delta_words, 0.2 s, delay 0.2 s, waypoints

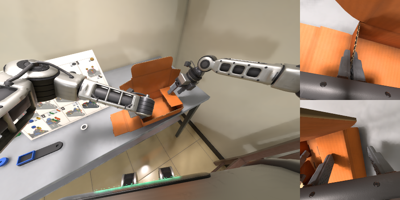R 140 412 386, -46 89 7, 83 40 38, 69. L -67 465 300, -24 84 48, 90 0 44, 2. Base. Head -8 52. Camera 492, 0 78 62, 100 0 0

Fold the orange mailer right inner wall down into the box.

R left 2 down 3 away 1 tipaway 1 cw 1 tipleft 1 L left 1 down 9 tipnear 1 close 2 B500500500
